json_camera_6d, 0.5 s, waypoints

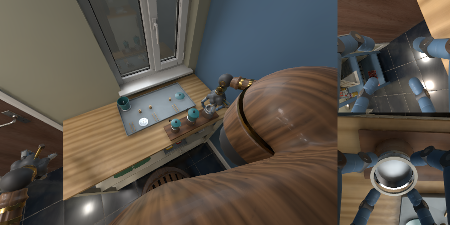R 344 -38 917, 0 55 84, -96 -23 15, 79, tips 0 -49 179, 49 0 179, 0 50 179, -49 0 179. L -760 291 651, -63 12 77, 67 -41 62, 90, tips 0 55 179, 54 0 179, 0 -55 179, -54 0 179. Base. Head -29 57. Camera 858, 0 -55 -83
{"right": {"position": [0.344, -0.038, 0.917], "rotation": [-0.270, 0.805, -0.529, -0.963, -0.227, 0.146], "gripper": 0.079, "thumb": [0.000, -0.049, 0.179], "index": [0.049, 0.000, 0.179], "middle": [0.000, 0.050, 0.179], "ring": [-0.049, 0.000, 0.179]}, "left": {"position": [-0.760, 0.291, 0.651], "rotation": [-0.389, -0.903, -0.181, 0.670, -0.412, 0.618], "gripper": 0.090, "thumb": [0.000, 0.055, 0.179], "index": [0.054, 0.000, 0.179], "middle": [0.000, -0.055, 0.179], "ring": [-0.054, 0.000, 0.179]}, "base": [0.000, 0.000, 0.000], "head": [-0.500, 0.986]}

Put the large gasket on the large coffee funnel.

{"right": {"position": [0.342, -0.036, 0.925], "rotation": [-0.272, 0.776, -0.570, -0.962, -0.197, 0.190], "gripper": 0.077, "thumb": [0.000, -0.048, 0.179], "index": [0.049, 0.000, 0.179], "middle": [0.000, 0.049, 0.179], "ring": [-0.048, 0.000, 0.179]}, "left": {"position": [-0.761, 0.291, 0.651], "rotation": [-0.390, -0.903, -0.180, 0.670, -0.412, 0.617], "gripper": 0.090, "thumb": [0.000, 0.055, 0.179], "index": [0.054, 0.000, 0.178], "middle": [0.000, -0.054, 0.179], "ring": [-0.054, 0.000, 0.178]}, "base": [0.000, 0.000, 0.000], "head": [-0.500, 0.986]}
